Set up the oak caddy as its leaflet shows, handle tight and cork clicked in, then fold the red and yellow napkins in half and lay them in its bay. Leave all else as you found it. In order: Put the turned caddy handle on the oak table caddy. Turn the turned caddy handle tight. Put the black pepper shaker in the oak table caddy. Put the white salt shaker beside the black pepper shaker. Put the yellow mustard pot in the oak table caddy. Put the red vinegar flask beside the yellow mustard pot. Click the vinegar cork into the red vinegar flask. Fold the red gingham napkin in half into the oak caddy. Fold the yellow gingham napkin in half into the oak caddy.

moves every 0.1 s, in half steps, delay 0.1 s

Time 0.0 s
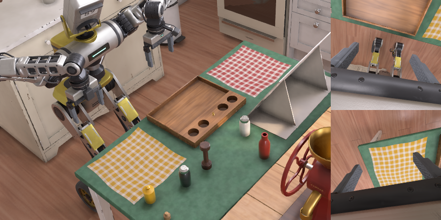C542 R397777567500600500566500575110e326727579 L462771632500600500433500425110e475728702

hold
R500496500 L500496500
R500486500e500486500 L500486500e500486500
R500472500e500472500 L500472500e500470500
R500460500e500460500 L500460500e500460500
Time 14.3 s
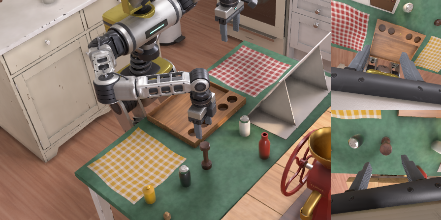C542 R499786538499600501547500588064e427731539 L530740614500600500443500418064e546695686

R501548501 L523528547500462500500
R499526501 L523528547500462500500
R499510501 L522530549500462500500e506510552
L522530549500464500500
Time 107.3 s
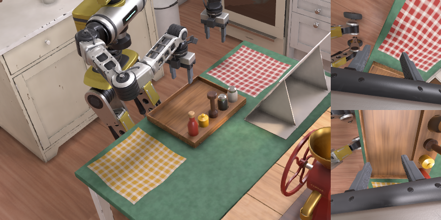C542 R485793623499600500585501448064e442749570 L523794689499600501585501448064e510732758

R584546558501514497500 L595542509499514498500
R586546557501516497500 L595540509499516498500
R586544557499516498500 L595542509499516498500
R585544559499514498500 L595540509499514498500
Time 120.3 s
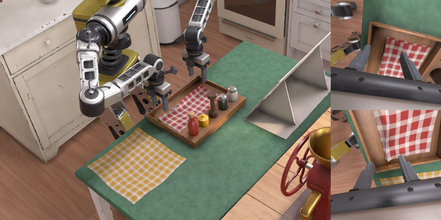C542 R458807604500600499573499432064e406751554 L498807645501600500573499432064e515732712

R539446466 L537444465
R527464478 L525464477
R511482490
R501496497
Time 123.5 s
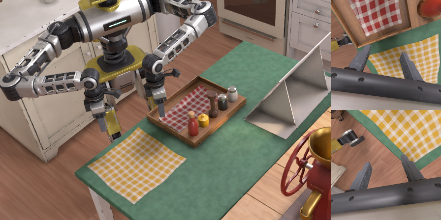C542 R404801570500600500527500404064e333749579 L458800585500600500528500404064e505731638

R516536406500470500500 L491536461500470500500
R517536405500468500500 L491538461500468500500
R517536403500468500500 L492536460500468500500
R517536403499468497500 L490536459498470499500
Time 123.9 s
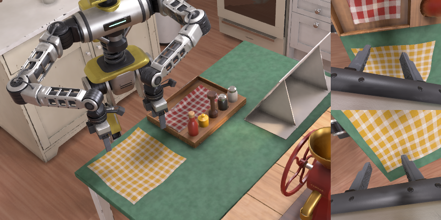C542 R408808549499600501549501413064e341752576 L456808577500600501549501413064e498737633

R517536405499468497500 L490536459498470499500
R516536409498470499500 L490534463500470500500
R515530424497476501500 L494528469500476500500
R511520445498482499500 L496520478498482499500
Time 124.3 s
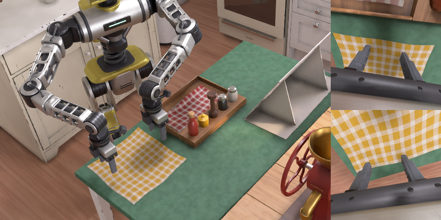C542 R411816530500600501566501425064e354755573 L454816569500600501567501425064e490743628

R505508469498490499500 L498510487
hold
L500500500
hold
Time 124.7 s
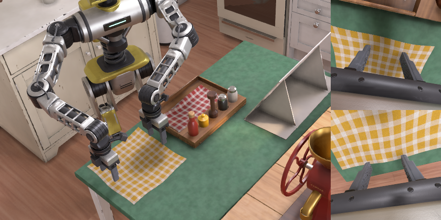C542 R412817526500600500570500428064e357755573 L454817567500600500569500428064e488744628

hold
hold
R502500501
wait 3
R502520501 L500520500500498500500
R504538502500498500500 L501538503
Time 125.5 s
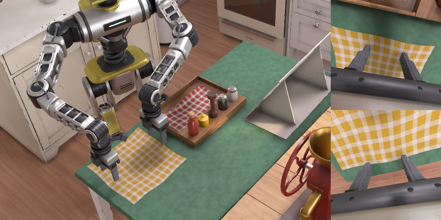C542 R412817527500600500569500428064e357756573 L454817567500600500569500428064e488745628

R502546501 L500546504502498501500
R502542501500498500500 L501542503
R501534503 L499534502
R500522500 L499522502
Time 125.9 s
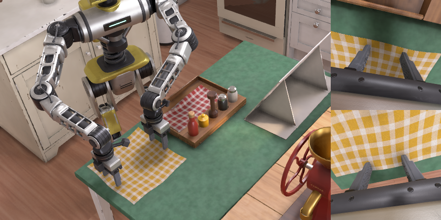C542 R412827527500600500571500429064e359760574 L454827568500600501570501429064e487750628

R498510499 L500510500
hold
hold
R500508500500500500490 L500508500500500500490
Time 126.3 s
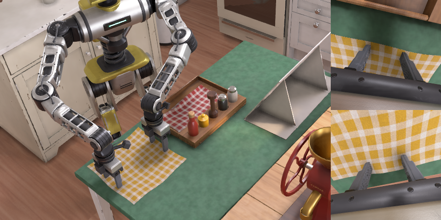C542 R412828527500600500571500429064e359760574 L454828568500600500570500429064e486750628

R502508501500500500490 L498508499500500500490
R502508501500500500490 L498508499500500500490
R502508501501500498490 L497508496500500500490
R504508502501500498490 L497508496500500500490
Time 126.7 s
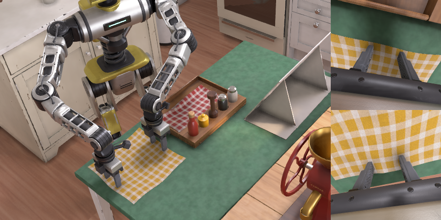C542 R412828527500600500570500429045e359760574 L453828568500600500570500429045e486750628

R504508502501500498490 L497508496500500500490
R505508503500500500490 L497508496500500500490
R505508503500500500490 L497508496499500502490
R505508503501500498490 L497508496499500502490
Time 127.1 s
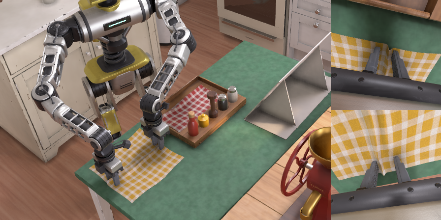C542 R413828528500600500570500429026e359760574 L453828567500600500570500429026e486751628

R505508503503500499490 L497508496500500500490
R504508502503498499490 L498508499500500500492
R504508502501498498492 L498508499502500501492
R502508501501500498493
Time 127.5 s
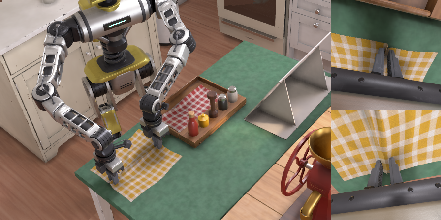C542 R413828528500600500571500429008e359760574 L453828567500600500571500429008e485751627

L497508501500500500495
R502508501500500500495
hold
hold
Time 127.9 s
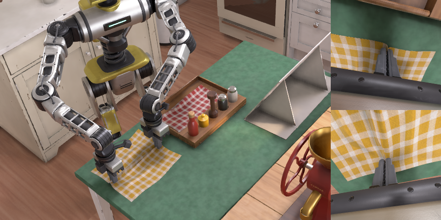C542 R413828528500600500571500429002e359760574 L453828567500600499571499429002e485750627

R502480501 L497480501
R500452500 L497452501
R499434497 L502436501
R500440500 L502440501
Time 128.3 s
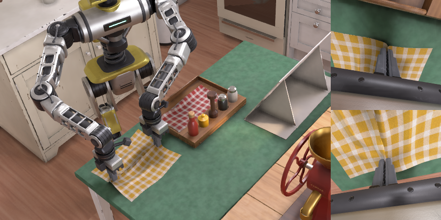C542 R413821528500600500571500429002e357756573 L453821567500600500571500429002e487746628

R500464500 L500464500
hold
R500500500 L500500500
hold
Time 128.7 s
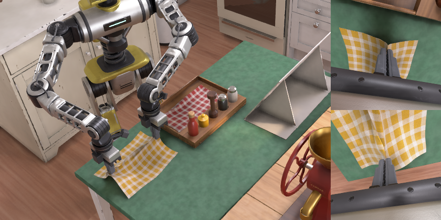C542 R413815528500600500571500429002e357754573 L453815567500600500571500429002e488743628

hold
R500482500 L500482500
R500456500 L500458500
R500432500 L500434500
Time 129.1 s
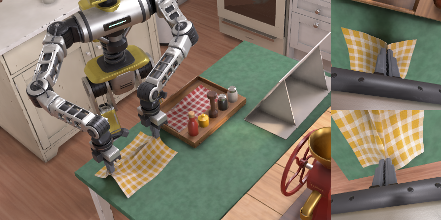C542 R413810528500600500571500429002e357752573 L453810567500600500571500429002e488741628

R500420500 L500420500
R502416501 L504414502
R506416506 L506414506
R523424521 L521424520
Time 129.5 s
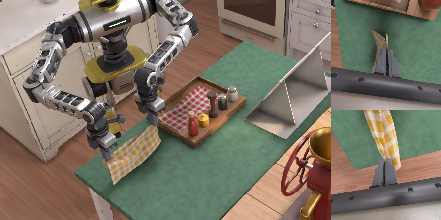C542 R414793528500600500571500429002e357745572 L453792567500600500571500429002e490731629

R540440539 L538440538
R555464554 L555464554502498501500e566466542
R565486561502498501500 L562486562
R568498563 L566500567
